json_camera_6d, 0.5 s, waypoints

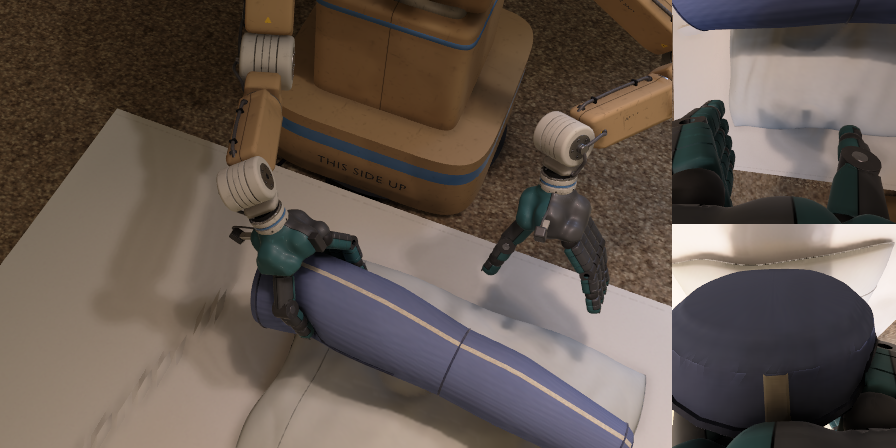R -24 123 1579, 44 70 57, 46 -72 53, 106, tips 0 -69 180, 43 63 184, 14 63 184, -14 63 184, -43 63 184. L 366 89 1605, 1 85 53, -92 -20 34, 156, tips 0 97 180, 43 -93 183, 14 -93 183, -14 -93 183, -43 -93 183. Camera 1673, 5 -57 -82
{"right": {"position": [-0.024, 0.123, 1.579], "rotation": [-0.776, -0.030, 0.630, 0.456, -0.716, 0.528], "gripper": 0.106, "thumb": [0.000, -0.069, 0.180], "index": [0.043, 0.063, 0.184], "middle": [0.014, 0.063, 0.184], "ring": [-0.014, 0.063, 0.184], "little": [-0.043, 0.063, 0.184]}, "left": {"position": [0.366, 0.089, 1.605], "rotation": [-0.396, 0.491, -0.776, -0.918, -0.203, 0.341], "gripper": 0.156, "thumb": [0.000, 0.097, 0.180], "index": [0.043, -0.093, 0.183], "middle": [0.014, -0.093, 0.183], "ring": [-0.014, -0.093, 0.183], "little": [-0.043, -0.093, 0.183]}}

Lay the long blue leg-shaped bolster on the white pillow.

{"right": {"position": [0.004, 0.175, 1.617], "rotation": [-0.796, 0.038, 0.604, 0.383, -0.741, 0.552], "gripper": 0.091, "thumb": [0.000, -0.039, 0.179], "index": [0.043, 0.047, 0.183], "middle": [0.014, 0.047, 0.183], "ring": [-0.014, 0.047, 0.183], "little": [-0.043, 0.046, 0.184]}, "left": {"position": [0.366, 0.089, 1.605], "rotation": [-0.396, 0.491, -0.776, -0.918, -0.203, 0.341], "gripper": 0.156, "thumb": [0.000, 0.097, 0.180], "index": [0.043, -0.093, 0.183], "middle": [0.014, -0.093, 0.183], "ring": [-0.014, -0.093, 0.183], "little": [-0.043, -0.093, 0.183]}}
